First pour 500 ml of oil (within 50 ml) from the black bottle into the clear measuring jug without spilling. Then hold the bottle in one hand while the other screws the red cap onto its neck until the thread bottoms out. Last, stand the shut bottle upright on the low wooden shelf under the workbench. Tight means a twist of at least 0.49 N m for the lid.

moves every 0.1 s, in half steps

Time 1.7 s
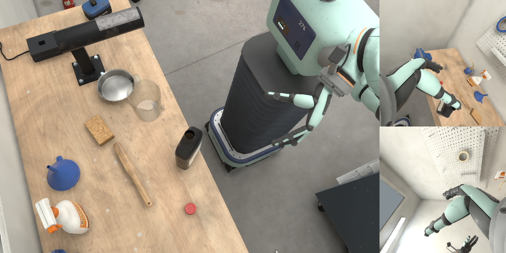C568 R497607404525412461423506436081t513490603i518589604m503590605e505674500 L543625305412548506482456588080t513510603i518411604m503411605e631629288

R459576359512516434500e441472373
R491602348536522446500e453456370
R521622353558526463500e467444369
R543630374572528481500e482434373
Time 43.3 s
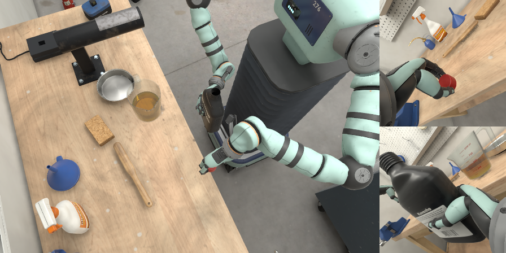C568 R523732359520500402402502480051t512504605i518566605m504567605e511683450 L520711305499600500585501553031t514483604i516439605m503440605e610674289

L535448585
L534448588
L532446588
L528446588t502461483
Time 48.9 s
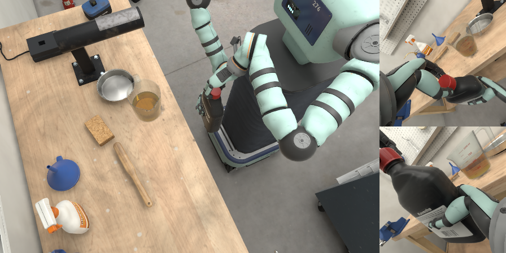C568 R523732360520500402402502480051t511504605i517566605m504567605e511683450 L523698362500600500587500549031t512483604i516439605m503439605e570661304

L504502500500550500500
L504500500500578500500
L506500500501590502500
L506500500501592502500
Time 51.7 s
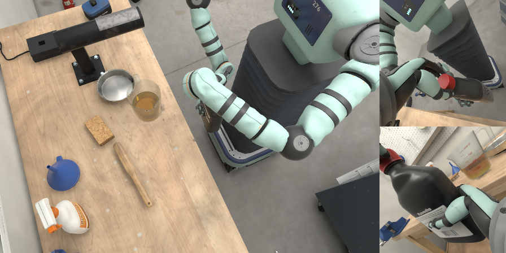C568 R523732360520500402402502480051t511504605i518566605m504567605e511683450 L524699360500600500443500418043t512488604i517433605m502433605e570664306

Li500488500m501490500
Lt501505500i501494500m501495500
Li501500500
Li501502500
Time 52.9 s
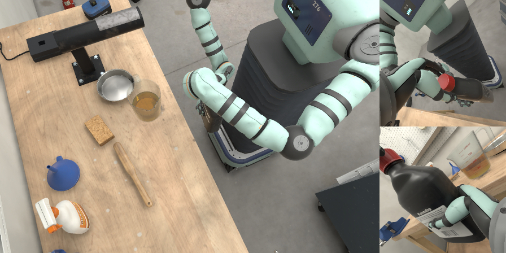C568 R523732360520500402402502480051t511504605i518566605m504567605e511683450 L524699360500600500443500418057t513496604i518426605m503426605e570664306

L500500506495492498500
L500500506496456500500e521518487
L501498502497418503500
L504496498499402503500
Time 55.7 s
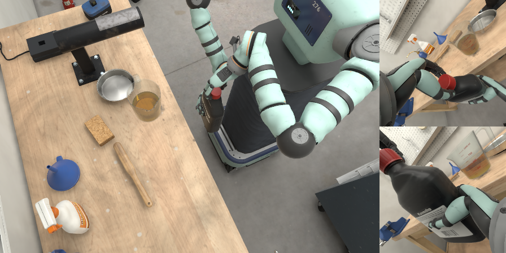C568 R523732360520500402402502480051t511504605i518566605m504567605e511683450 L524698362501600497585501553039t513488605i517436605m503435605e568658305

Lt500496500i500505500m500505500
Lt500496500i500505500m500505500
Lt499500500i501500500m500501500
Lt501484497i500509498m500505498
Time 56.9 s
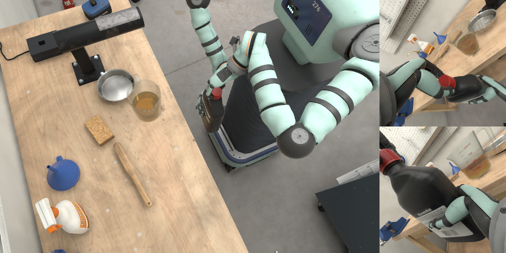C568 R523732360521500402402502479051t511504605i518566605m504567605e511683450 L524698362501600497585501552031t516483604i513439605m502440605e568658305

L503496501500522500500t501460482m502515495
L503498503499542498500
L505498502501568497500
L507498501501590497500t498460482i504528489
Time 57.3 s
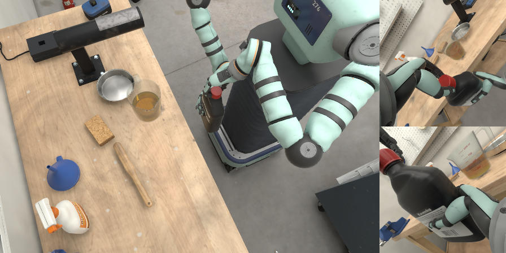C568 R523732360520500402402502480051t511504605i518566605m504567605e511683450 L524699362502600497599499514030t517483604i513439605m503440605e576667301

L506498500501598497500
L505498502501598497500
L503498503504586498500e538512482
L503498501504568498500
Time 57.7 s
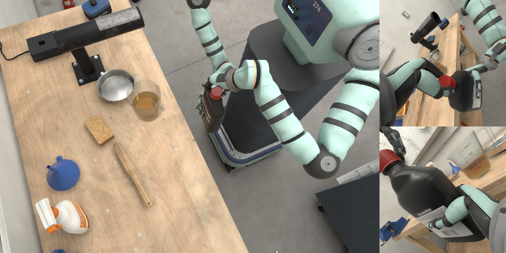C568 R524732359520500402402502480051t511504605i518566605m504567605e511683450 L525699362501600497586497448031t515483604i513440605m503440605e588671295

L503496501502552499500t498460482
L502496504502542499500
L503496503501538497500
L503498501499536498500
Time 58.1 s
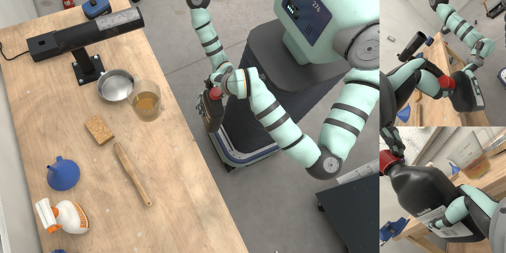C568 R523732360520500402402502480051t511504605i518566605m504567605e511683450 L525699362501600497564497423031t511483604i513440605m503439605e589671294

L503498501499536498500
L503496503499536498500
L503496501499536498500
L503498501499536498500
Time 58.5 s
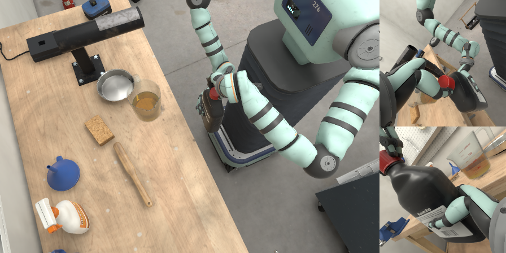C568 R523732360520500402402502480051t511504605i518566605m504567605e511683450 L525699362501600497541497409031t512483604i513440605m503439605e587670295

L503498501500536500500
L503498501500536500500e484504513
L503496503499536498500
L503496503499536498500t497460482i504529489
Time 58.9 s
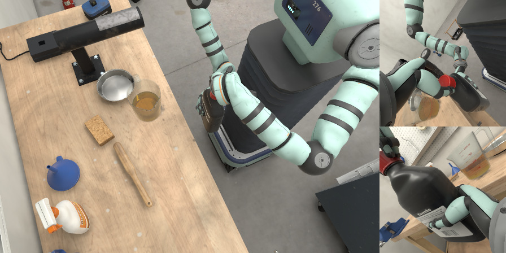C568 R523732360519500402402502481051t511504605i518566605m504567605e511683450 L525699362500600497515497401030t517483604i513440605m503440605e583670297

L503498501499538498500
L503498501499538498500t493460481m501514495
Rt508543490 L503498501499538498500i501527490
L503496501499538498500
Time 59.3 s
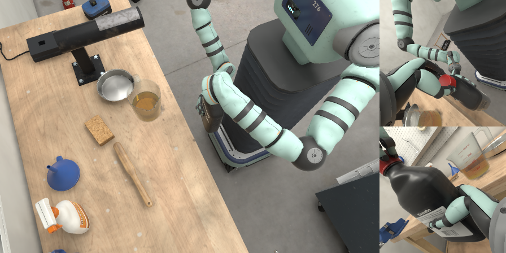C568 R523732360519500402402502481051t511504605i518566605m504568605e511684450 L525699361501600497488497401029t519483604i517440605m502441605e579668300

L503496501499540498500
L503498503500538500500t490461481i499524490
L503498501500528500500
L503498501499520498500t494465483i499516493m503520492
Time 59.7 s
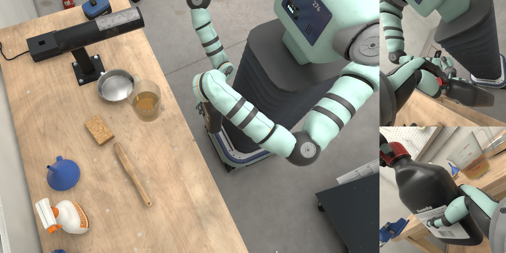C568 R523732360520500402402502480051t516504605i518567605m504567605e511684450 L525699361501600497465498406009t508469601i517463597m501432607e574666302

R501496502500496500500t501544490m500485496 L501496502499514498500t502476489i499506498m503528490
L501496502500512500500t502477490
Rt496544490i500471491m500487496 L503496501498512501500t509489495i500507498m500512496
L503498501498512501500t508492498i500504500m499511497
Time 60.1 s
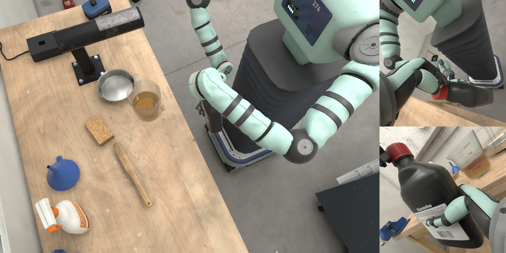C568 R523732360521500402402503479050t517504605i516567605m502566605e511683450 L525699361501600497456497410000t508454595i516465597m504450604e572665304

Lt505517510i502484508m499496502
Rt496544490 Lt505512509i502488507
R504494500 L501498502500500500500t505509507i502492505
Lt504505504i501497503
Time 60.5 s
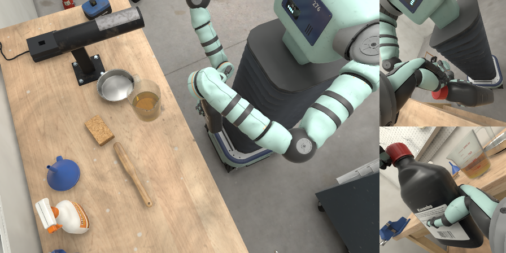C568 R523732360521500402402503479050t516504605i516567605m502566605e511683450 L525699361501600497454498411000t510459601i517457604m503446605e572665304

Rt496543490m502486496 Lt503504503i500500502
R503496501500498500500 Lt503505503i500501501m500501500
Rt495543490 Lt504497499i500503498m500504499
Lt505489494i499509495m500507498
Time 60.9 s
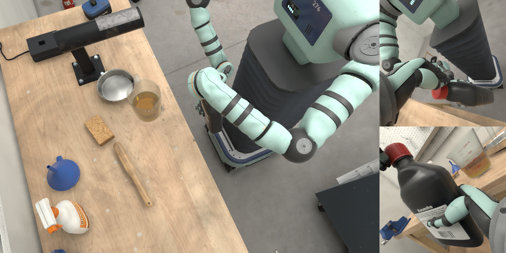C568 R523732360522499402403504478050t515504605i516567605m503566605e511683450 L525699361501600497454498411000t510457602i518459604m504447605e572665304

Rt495543489 Lt506483490i499512493m500509496
L503496501i499510494
Rt494543489 Lt506488493m500507497
Lt506496498i501503498m500502498
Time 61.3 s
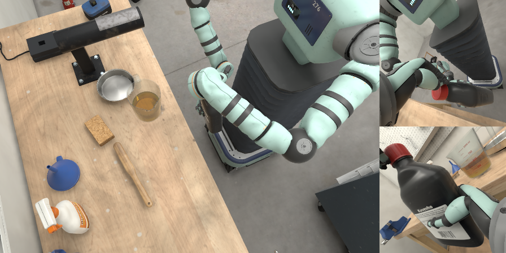C568 R523732360522500402403505478050t514504605i516567605m503567605e510682450 L526699361501600497454498411000t508454599i516463601m503448605e572665304

Lt504519505i502484505m500488501
Rt493543489 Lt501541505i502468506m500480501
Lt500542505i502464505m500476501
Lt501540501i502470501m500482500
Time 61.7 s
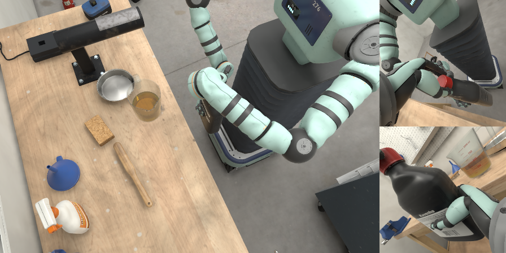C568 R523732360522500402403504478050t504505604i517566605m504568606e510682450 L525699361501600497454498411049t510489605i518429608m503426606e572665304

Rt502542490m501483495 Lt502520498i501485498m500490499
Rt508542492 Lt502508499i499493497m500496499
R501496502t514541493i500473492 Li499498499m500499500
Rt516541493 Li499500499m500501500
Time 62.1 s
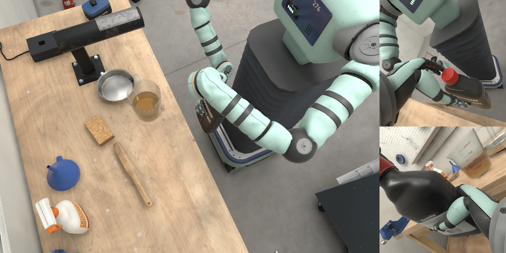C568 R523732360522500402403503478050t501505604i519565605m505569605e511683450 L525699361501600497454498411069t512502604i518419606m503420605e572665304

Rt515542492m499482495
R503496501501502502500
Rt513543491
hold
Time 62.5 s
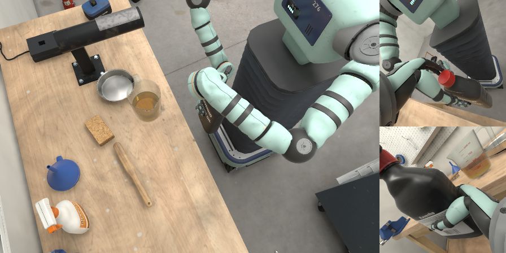C568 R523732360521500402402503479050t506504604i520565605m505568606e511683450 L525699361501600497454498411068t512501604i518421605m503420605e572665304

Rt512543491
L496498506
Rt511544491 L488498512503500501500
R500496504 L482496514504500500500
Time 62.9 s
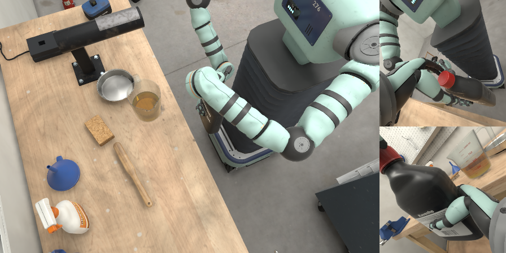C568 R523732360521500402402503479051t509503605i520565605m504567606e511683450 L523699362501600498454499411068t512501604i518421605m503420605e570665305

R498496510505500502500 L482496514504500500500
R496496512508500503500 L489498511503468503500
R498496512508500503500 L498498505499424503500
R499494509509500505500t509544490i497473491m499484495 L504496500500402500500
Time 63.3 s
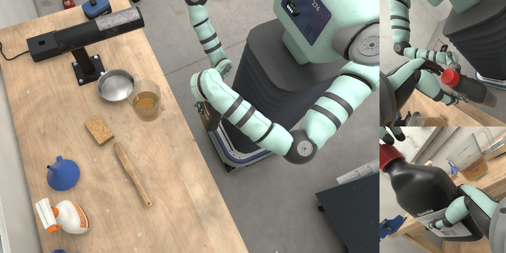C568 R522733362521506402402502479051t511503605i520565605m504567606e509681451 L521699364500600499490499400068t512501604i518421605m503420605e573667304

R499494509509500505500 L506496498501396502500e562522461
R499496509508500503500 L504498498501396502500
R498496510508500503500 L503498501501396502500
R498496510507500501500 L502496504503428501500
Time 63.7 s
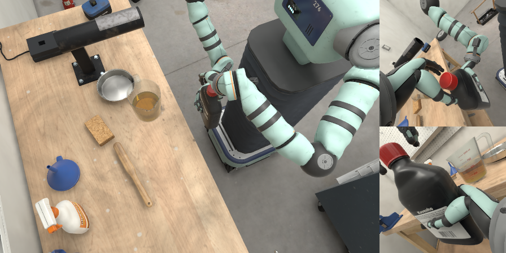C568 R522733364521513403402500479051t514503605i518566605m503566605e508678452 L521699364500600499562499421068t512501604i518420605m503420605e585669296

Rt505545489m500486495 L502496506503472503500
L502496504501494502500
hold
Rt504544490
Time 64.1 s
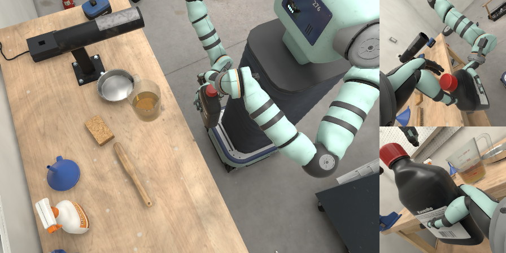C568 R521733364521514403402501479051t514503605i518566605m503566605e507677452 L521699364500600500567500425068t512501604i518420605m503420605e586669295

hold
hold
R503496501
Rt503544490m501485495
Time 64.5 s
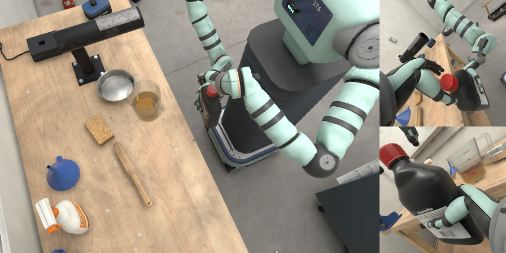C568 R522733364521514403402500479051t513503605i518566605m503566605e507677452 L521699364500600500566500425068t512501604i518420605m503420605e586669295

hold
hold
L503500503501500497500t501494500i500505500m500504500
L505500502t501493500i500506500m500505500
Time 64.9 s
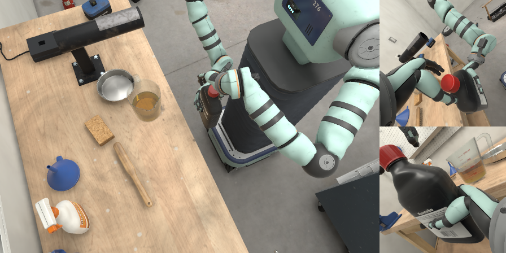C568 R521733364521514403402501479051t511503605i518566605m503567605e507677452 L521699364501600501566500425063t513499604i518423605m503422605e586669295

L505500502501500497500t500494500i500506500m500505500
L506500504501500497500t500494500i500506500m500505500
L505498502501500497500t500494500i500506500m500505500
Lt500494500i500506500m500505500
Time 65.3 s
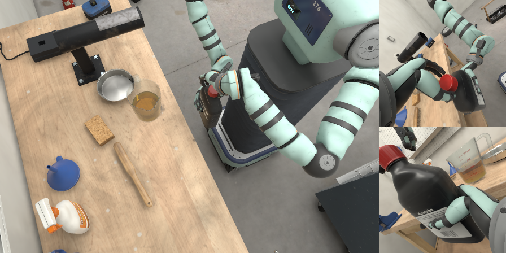C568 R521733364521514403402501479051t511503605i518566605m503567605e507677452 L522699364503600502566499425049t513491604i518431605m503429605e586669295

Lt500495500i500505500m500505500
Lt500495500i500505500m500505500
R503496501 Li500505500m500505500
Lt500501500i500505500m500505500
